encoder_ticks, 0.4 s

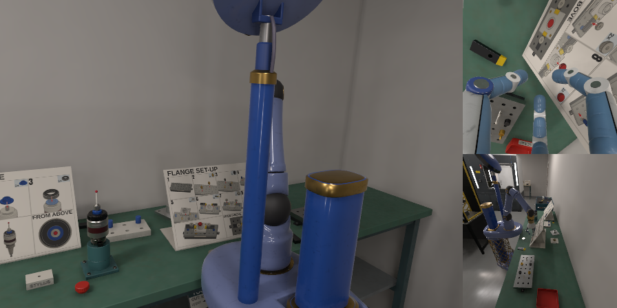R joints 16 15 -23 111 9 55 -39, 397 -232 181, 3 0 -100, 100 -7 3, 38, tips 0 -27 146, 24 13 147, -24 13 147. Torso joints 587. Base. Camera -664 606 641, 82 -52 -23, -53 -85 5
2228,2216,1791,3308,2145,2669,1607,38,0,-27,146,24,13,147,-24,13,147,587,0,0,2048

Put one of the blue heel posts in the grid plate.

2107,2104,1842,3392,2089,2683,1798,38,0,-27,146,23,13,147,-24,14,147,587,0,0,2048
